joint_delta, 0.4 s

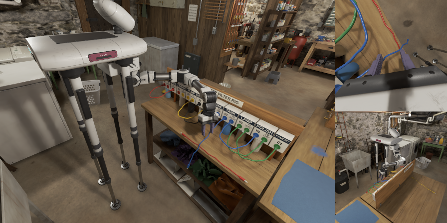R joints 32 93 86 86 90 81 -10, 370 -605 981, -8 -23 -97, -95 31 0, 48. Torso joints 667. Base. Camera -282 -943 1625, 55 59 -59, 75 -66 4

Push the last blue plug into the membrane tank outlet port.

R505461563648741422016500 T504 B500500500
